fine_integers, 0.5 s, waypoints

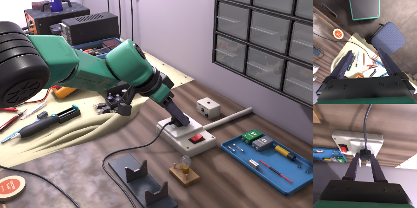R 608 -537 55, 40 -41 -82, 71 71 0, 33. L 390 -34 243, 0 0 -100, 0 100 0, 80. Camera -117 -663 509, 84 21 -49, 23 -97 -4
60776,-53681,5491,9795,23671,-3147,3278,38952,-3406,24288,6,-31390,-44,8000

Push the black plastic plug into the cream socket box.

60838,-53716,5720,9774,23614,-3172,5220,38938,-3374,24297,5,-31404,-17,8000
